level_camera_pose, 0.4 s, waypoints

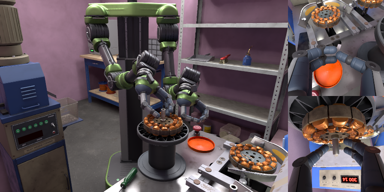R 62 275 623, 46 61 -64, 81 0 58, 33, tips 0 -25 146, 12 25 147, -12 25 147. L 217 353 700, 34 58 -74, -94 12 -33, 0, tips 0 8 129, 12 -7 130, -12 -4 129. Camera 480, 0 33 94, 100 0 0
R515569406546561436581500558033t500500500i500500500m500500500 L554588425534558426406512467000t500500500i500500500m500500500

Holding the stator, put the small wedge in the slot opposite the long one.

R516570405546561436581500558033 L554585423534536413408532478000t500496498i500504499
